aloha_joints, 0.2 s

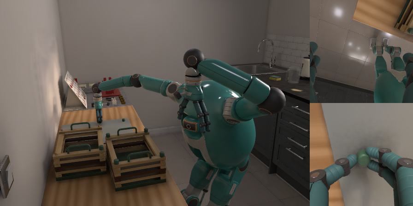R joints 63 96 -66 46 117 -76 -109, 397 -730 835, 1 3 -100, 30 95 3, 12, tips 0 -14 144, 12 15 146, -12 16 146. L joints 139 92 -77 103 -58 115 -41, 399 313 1169, 0 0 -100, 0 -100 0, 126, tips 0 75 145, 12 -74 147, -12 -74 147. Torso joints 413. Base. Camera 1004 1049 1552, -49 -81 -31, -85 52 -2
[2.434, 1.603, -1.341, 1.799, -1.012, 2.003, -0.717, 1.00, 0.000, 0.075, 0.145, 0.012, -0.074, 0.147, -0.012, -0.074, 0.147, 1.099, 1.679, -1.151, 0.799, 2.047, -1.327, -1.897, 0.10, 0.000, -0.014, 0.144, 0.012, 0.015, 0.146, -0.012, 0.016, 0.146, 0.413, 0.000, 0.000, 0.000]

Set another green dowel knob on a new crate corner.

[2.434, 1.603, -1.341, 1.800, -1.012, 2.003, -0.718, 1.00, 0.000, 0.075, 0.145, 0.012, -0.074, 0.147, -0.012, -0.074, 0.147, 1.135, 1.712, -1.131, 0.811, 2.021, -1.381, -1.886, 0.00, 0.000, -0.004, 0.141, 0.012, 0.006, 0.143, -0.012, 0.007, 0.143, 0.413, 0.000, 0.000, 0.000]
